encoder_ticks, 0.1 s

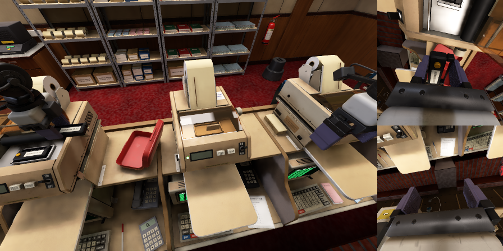R joints 156 72 -126 120 -61 105 -134, 351 -381 404, 0 0 -100, 0 -100 0, 94. L joints 122 44 -122 81 -66 86 -60, 587 335 316, 0 0 -100, 100 0 0, 45. Torso joints 552. Base. Camera 236 -15 649, 65 -13 -75, -19 -98 0
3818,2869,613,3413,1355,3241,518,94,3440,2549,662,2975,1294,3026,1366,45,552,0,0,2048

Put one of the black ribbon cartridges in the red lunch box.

3818,2869,613,3414,1355,3240,519,94,3440,2549,662,2975,1294,3026,1365,39,552,0,-26,2048
